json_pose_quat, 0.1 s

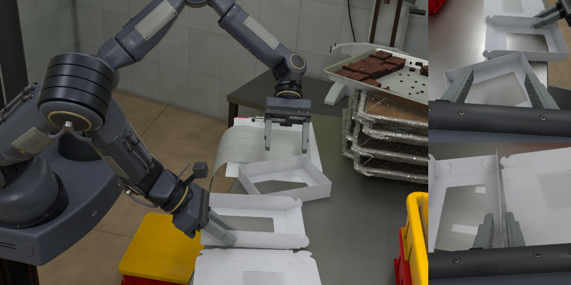R 487 -94 28, 77 17 -62, 22 -98 0, 17. L 558 173 109, 13 -81 -57, -99 -16 0, 75. Camera 665 -961 708, -21 86 -47, 97 26 3
{"right": {"position": [0.487, -0.094, 0.028], "rotation": [0.049, -0.893, -0.098, -0.436], "gripper": 0.017}, "left": {"position": [0.558, 0.173, 0.109], "rotation": [0.300, 0.675, -0.574, 0.352], "gripper": 0.075}}

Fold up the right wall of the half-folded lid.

{"right": {"gripper": 0.000}}
